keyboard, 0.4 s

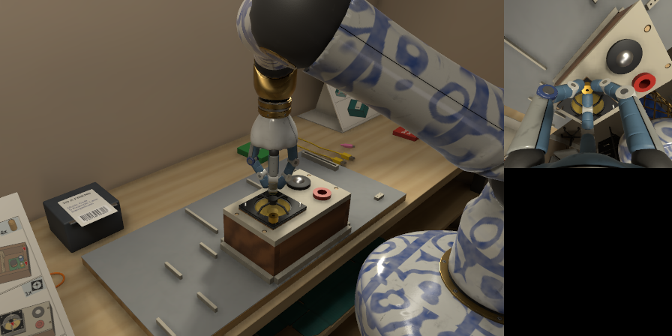R 41 446 733, 1 100 0, 84 0 -54, 12, tips 0 -15 146, 11 7 146, -13 6 146. Base. Camera 584, 0 49 87, 100 0 0

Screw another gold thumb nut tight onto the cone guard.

> w1 e11 z3 thumb 0 -11 5 index 13 9 7 middle -12 9 6
